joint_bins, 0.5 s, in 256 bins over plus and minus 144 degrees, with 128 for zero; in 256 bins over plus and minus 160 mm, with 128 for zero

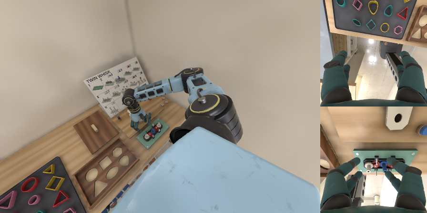R joints 51 63 -75 103 -101 84 -43, 373 -288 86, -25 4 -97, -15 -99 0, 57, tips 18 -36 131, 19 36 131, -19 36 131, -19 -36 131. L joints -45 80 54 132 90 -101 125, 327 364 288, 0 0 -100, 0 -100 0, 112, tips 19 66 131, 19 -66 131, -19 -66 131, -19 66 131. Torso joints 875. Base. Head -56 51. Camera 95 -63 690, 35 -53 -77, -83 -56 0

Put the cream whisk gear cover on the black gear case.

134 120 128 107 125 122 114 132 128 128 128 128 128 128 128 128 128 128 127 128 128 128 128 128 128 128 128 255 128 128 128 128 128 128 128 128 128 128 128 128 127 128 128 128 128 128
